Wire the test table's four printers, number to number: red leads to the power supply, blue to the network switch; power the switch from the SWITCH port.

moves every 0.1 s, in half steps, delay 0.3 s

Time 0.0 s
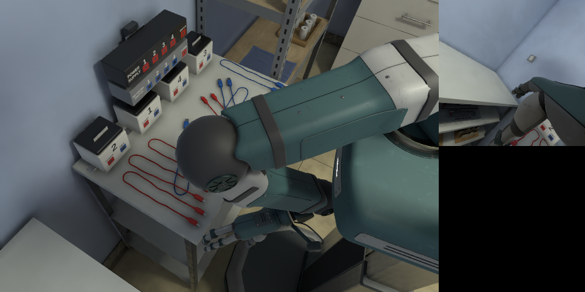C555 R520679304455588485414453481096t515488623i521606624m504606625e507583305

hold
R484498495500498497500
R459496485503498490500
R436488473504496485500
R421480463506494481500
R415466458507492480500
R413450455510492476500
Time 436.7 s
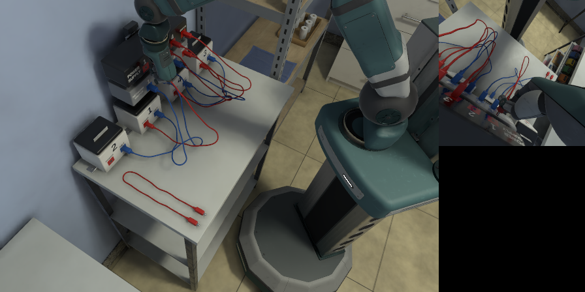C555 R465648411445574538558567453000t544554613i520547621m506540564e553552381

R488500507
R487502509
R485502511
R484504512
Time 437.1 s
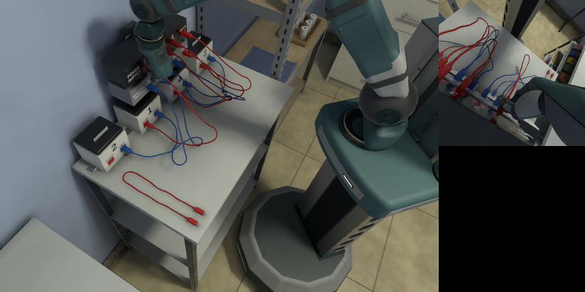C555 R463648412446575539558566453000t544554613i520547621m506540564e551554382

R484506512
R483506510
R484506509
hold
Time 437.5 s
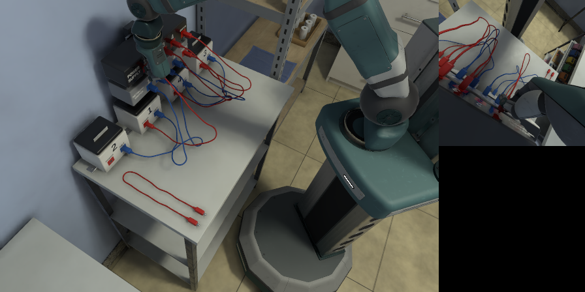C555 R462648413446575539558566452000t544556612i520549622m506540564e549555382

R489504508
hold
hold
R495504504
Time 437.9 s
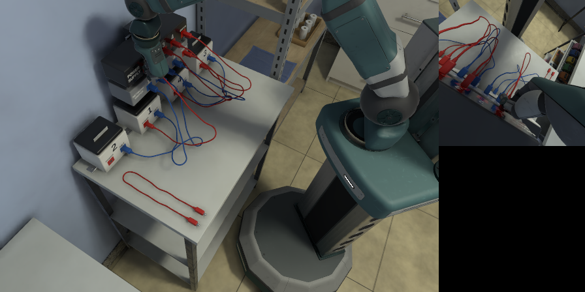C555 R461648414446575539558566452000t544557611i520550622m506540564e548556383

R500502500
R502502499500498500500
R502500499
hold
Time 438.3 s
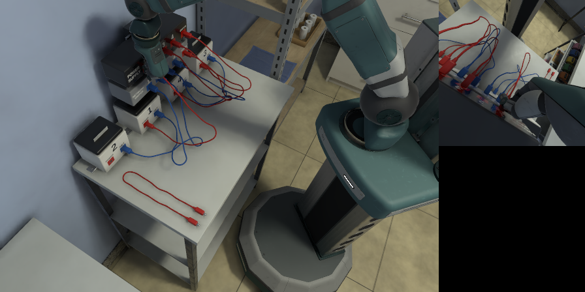C555 R461648414446575539558566452000t544557611i520550622m506540564e549556383

hold
hold
Rt511488503i501498499
Rt512481505
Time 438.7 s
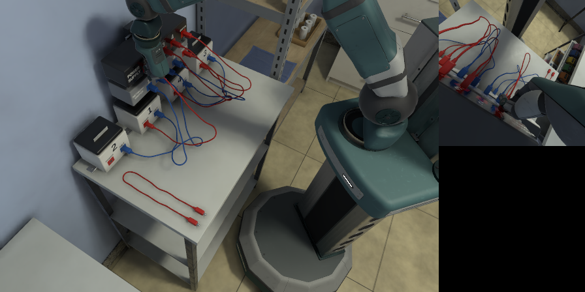C555 R461648413446575539558566453000t544556612i520549622m506540564e549555382

Rt510478506
Rt509495500
Rt509509493
Rt509515490
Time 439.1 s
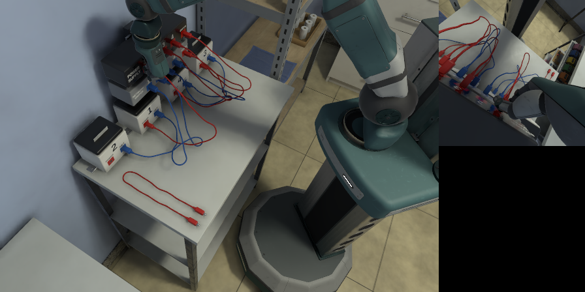C555 R461648413446575539558566453000t553543616i521548622m506540564e549555382

Rt509512490
Ri500498499
hold
hold
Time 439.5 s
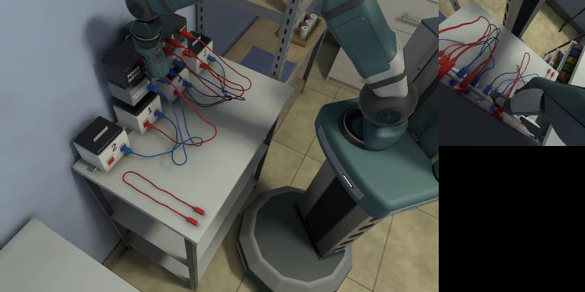C555 R461648413446575538558566453000t565549609i521548622m506540564e549555382

R503498500t501501499
R506494495
R517484485
R527474473499500498500
R539470452498504497500
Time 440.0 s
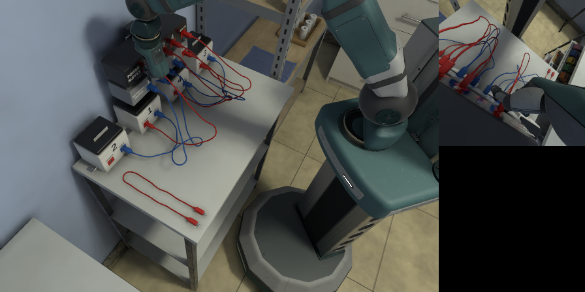C555 R461648413446575539558566453000t569553605i521548621m506540564e549555382

R548474430497510492500t496500503
R551482411496518491500t493500505
R548490403496526491500t492500505
R538500403497538492500t494500503
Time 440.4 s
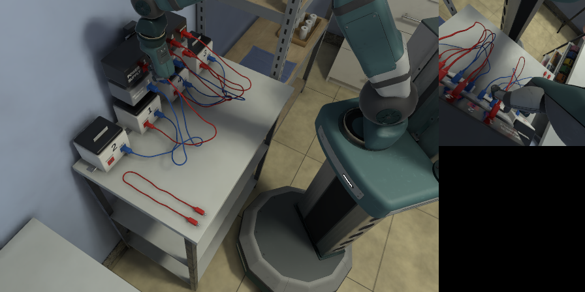C555 R466643408447575539558566452000t570554604i521546621m506540564e554551379

R526510410498552494500
R513522419499566496500t498501501
R506528426500574497500
R504530430499578498500
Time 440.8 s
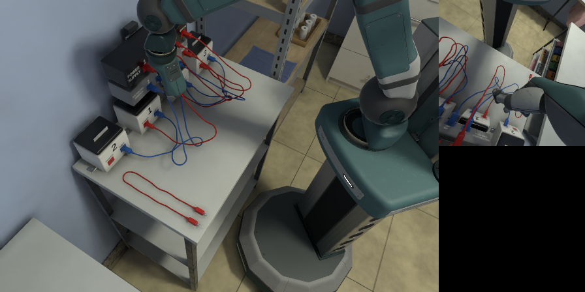C555 R476641392456579544554562443000t563553609i521546621m506540564e561546372

R505528432500582500500
R507530435500584500500
R508532440500584500500
R512542452500588500500
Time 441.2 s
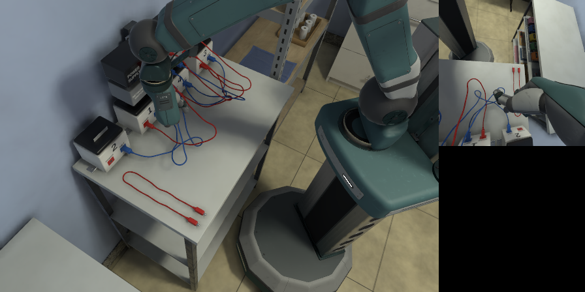C555 R480646374487580559517560422000t560554611i521546621m506540564e558547366

R516548461500592500500
R519556471500594500500
R522558476501594502500
R526560478501594502500
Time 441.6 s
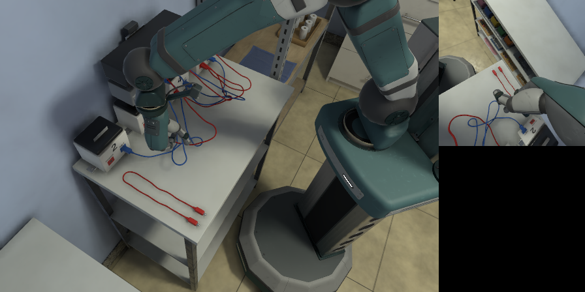C555 R484653361523580556470560426000t560554611i521546621m506540564e553550362

R528560477501594502500
R528562474501594502500
R530568473501594502500
R526578474500592500500
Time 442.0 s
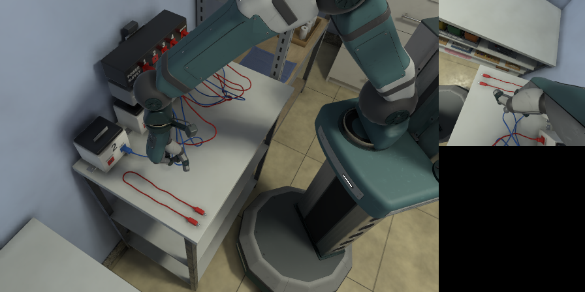C555 R490665355553579529431561461000t560554611i521546621m506540564e550553362

R521588477500586500500
R514588482500568500500
R509578489500546503500
R505558494500524503500
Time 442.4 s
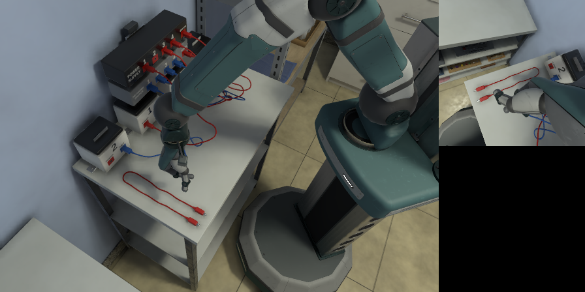C555 R495677349560580495421561506000t560554611i521546621m506540564e547556361

R502540496500510500500
R499522498500504500500
R500510500
hold
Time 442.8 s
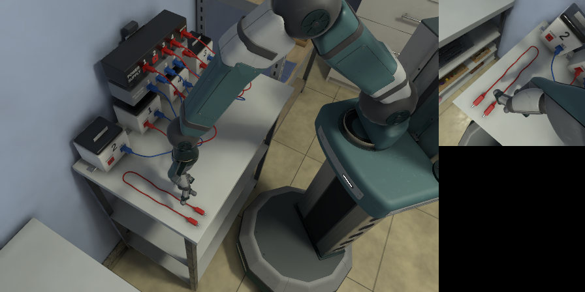C555 R498695345552580470431560540000t560554611i521546621m506540564e540563359

hold
hold
R508506494t499500500
R517510490500502500500
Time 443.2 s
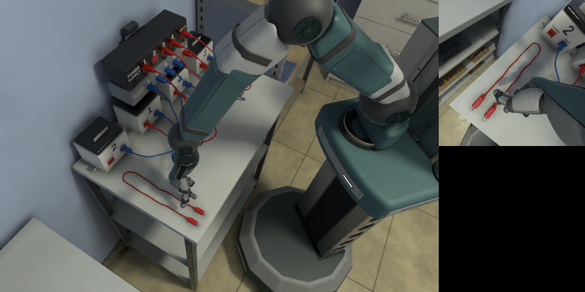C555 R498698345552580469432560541000t560554611i521546621m506540564e539565359

R528518484500504500500
R533524481500504500500
R525528484
R513526491
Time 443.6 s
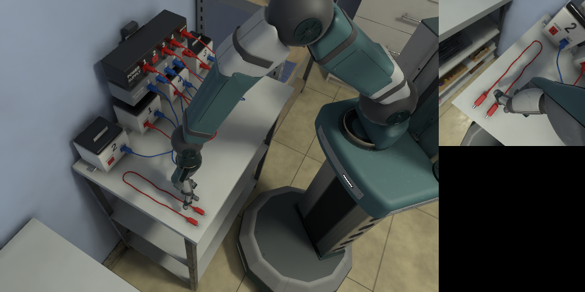C555 R499700344552580469432560541000t559554611i521546621m506540564e539565358

R503518498
R500510500t500499500
hold
hold
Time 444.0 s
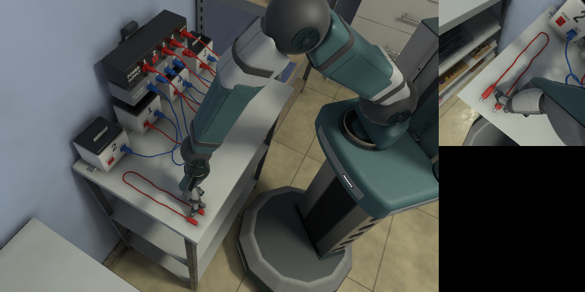C555 R504705341551580468433560543000t559554611i521546621m506540564e538567355

Ri500499500
hold
Rt488504502
Rt480506502i500500499
Rt480506502
Rt481505501
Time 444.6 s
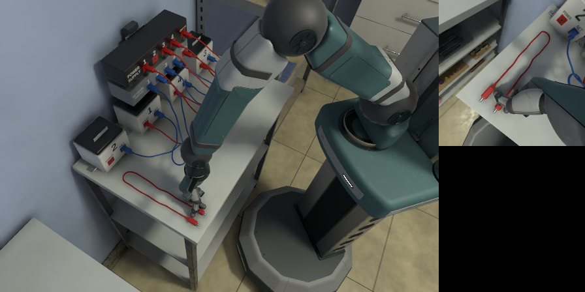C555 R504706340551580468433560543000t558554611i521545621m506540564e537567355

Rt481504501i500499500
Rt481503502
Rt481501502i500499499
Rt482500503
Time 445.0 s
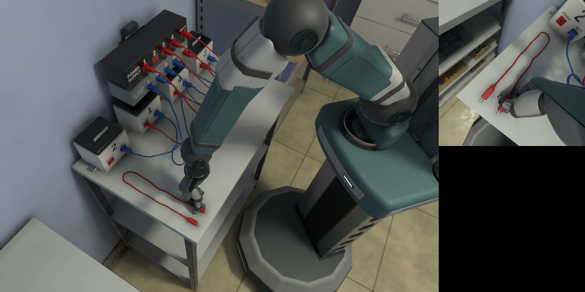C555 R504706340551580468432560543000t546555613i521546620m506540564e537567355

Rt482500503
hold
hold
R503496500
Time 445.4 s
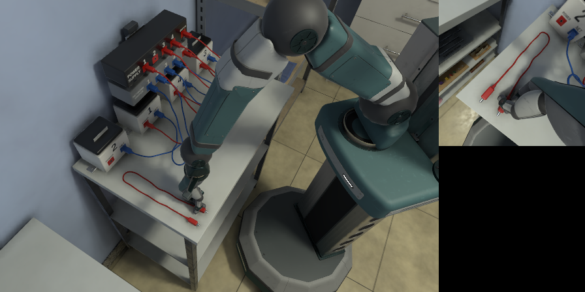C555 R504706340551580468432560543000t545554614i520545619m506540564e537567355

R502486503
R507474512
R509466523
R506452525500492500500
R498444521500482500500
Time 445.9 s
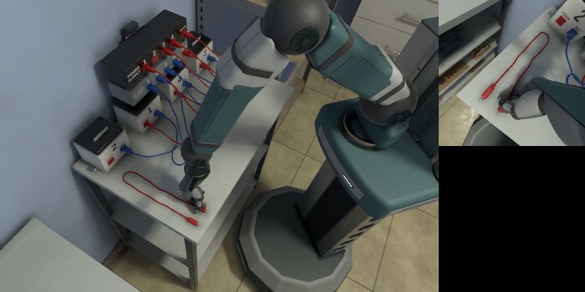C555 R504705341551580468433560543000t545554614i520545619m506540564e538566355

R495454514500484500500
R496472508500490500500
hold
hold
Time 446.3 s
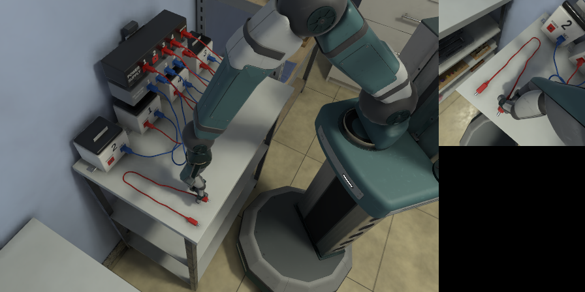C555 R506697345552580470431560540000t545554613i520545619m506540564e543560359

hold
R497494502500486500500
R489486505500470500500
R480474510500448500500
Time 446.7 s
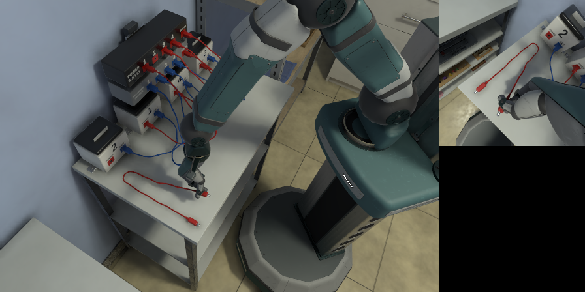C555 R505692346554580473428560536000t545554613i520545619m506540564e545558360

R472466513500426500500
R468460514500412500500
R467458512500406500500
R469460508500402500500
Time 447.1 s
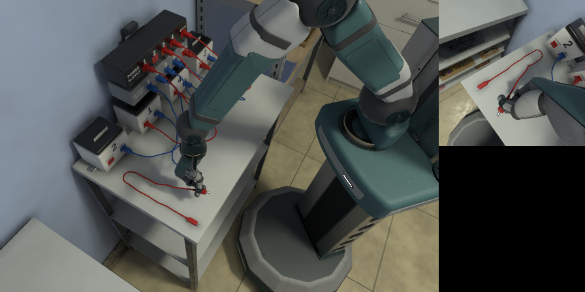C555 R503689348558580484423560521000t545554613i520545619m506540564e546557360

R469462505501400502500
R468472504501400502500
R468482504500400500500
R468492504500400500500
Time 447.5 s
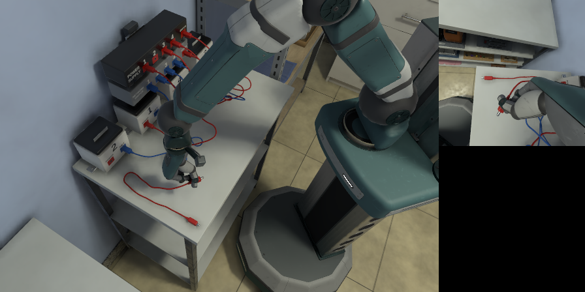C555 R496681352555580523426560469000t545554613i520545619m506540564e546556360

R468496504501402502500
R472496503501402502500
R474496504501402502500
R475500506503406500500
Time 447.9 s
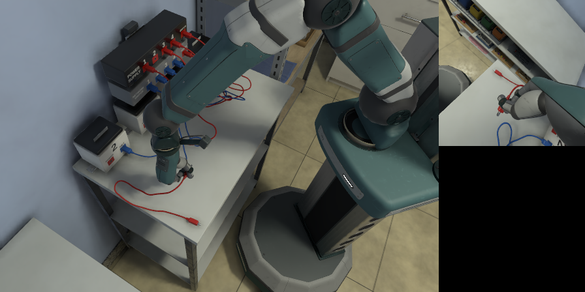C555 R488677353526580554464560428000t545554613i520545619m506540564e546557358

R469508508503410500500
R454522509503422500500
R440536509501434502500
R428548510502442499500
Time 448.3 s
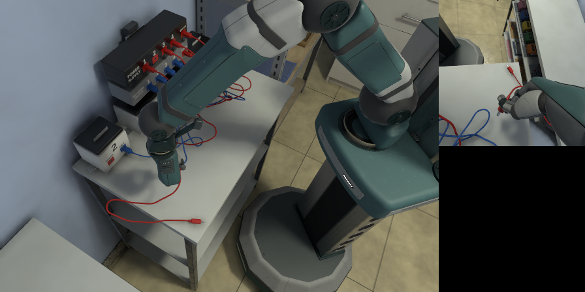C555 R481676354485580558517560422000t545554613i520545619m506540564e545558357

R424554511500450500500
R426552514501464502500
R429546517501476502500
R430542519501490502500
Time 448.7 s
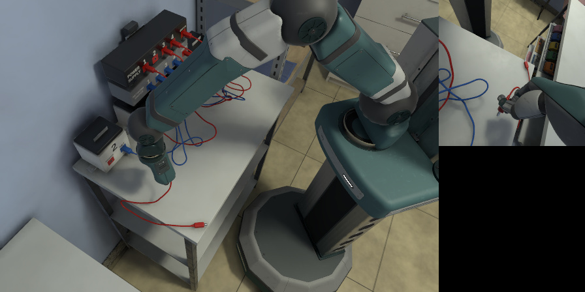C555 R471681355460579546549561438000t545554613i520545619m506540564e538566357

R433540519501500502500
R439534522501504502500
R445528523501504502500
R455518520500504503500
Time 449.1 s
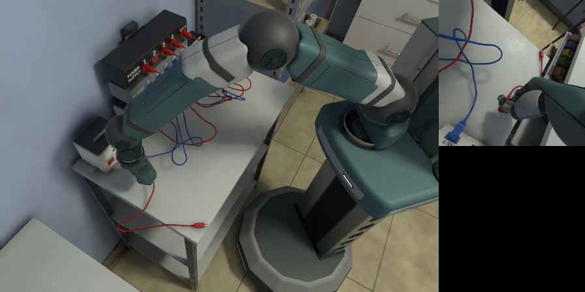C555 R455692358451579536563561452000t545554613i520545619m506540564e528580358

R466510518501504502500
R478504511
R489502505500502500500
hold
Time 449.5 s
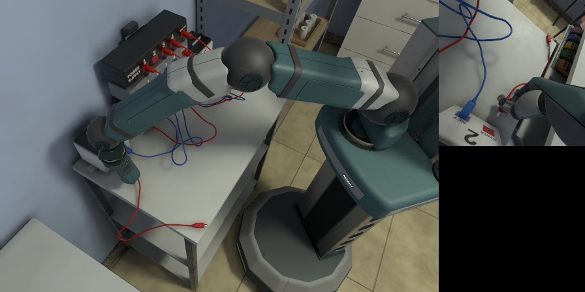C555 R442698362452579537562561450000t545554613i520545620m506540564e522594361

hold
hold
R494500505500498500500
R488500507500498497500
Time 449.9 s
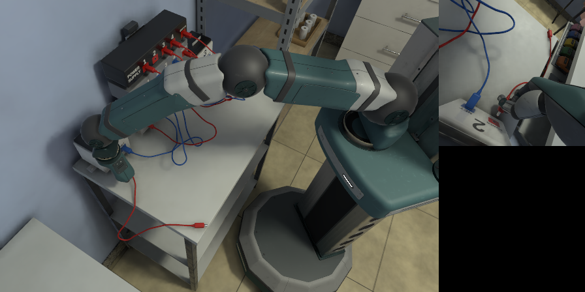C555 R438699364452579538560561449000t545554613i520545620m506540564e521598361

R486502508
R489500508
R489500508
R489500508
R487504509
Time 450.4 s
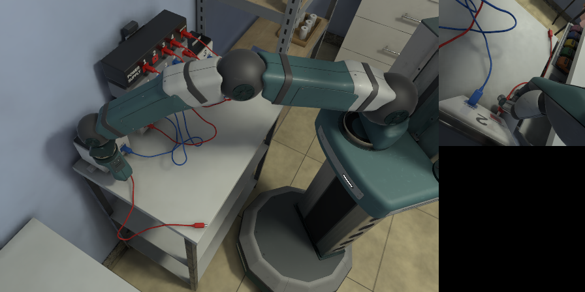C555 R436699365453580538562561450000t545554613i520545620m506540564e520601362

R487504509
R485504511
R485504511
R487506509
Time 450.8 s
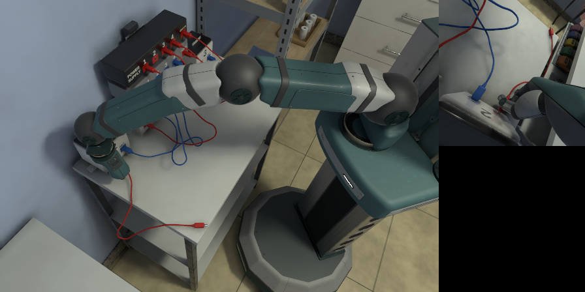C555 R434699366453580538562561450000t545555613i521547620m506540564e520605362

R489506508
R489506508
R489504508
hold
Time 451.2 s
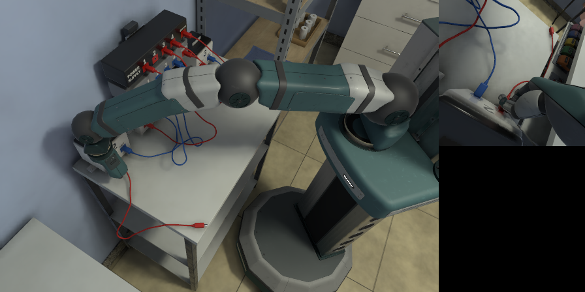C555 R433699367453580538562560449000t545555612i521547620m506540564e519608363

R490508507
R497506502
R503504500
R503504500500498500500
